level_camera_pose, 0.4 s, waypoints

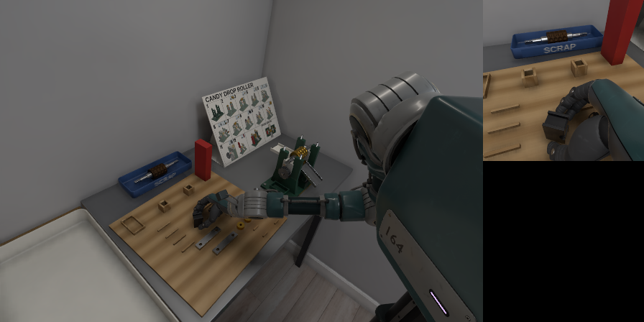R -63 671 560, -58 79 -20, -33 -1 94, 37, tips 15 21 124, 24 73 125, 6 73 125, -10 40 63, -21 38 58. Base. Camera 703, 6 60 80, 99 -11 0
R484668390442579480467499594037t500500500i500500500m500500500r500500500l500500500 B500500500

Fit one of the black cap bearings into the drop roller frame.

R484666390442579481467499595038i500499500r500500502l500500501
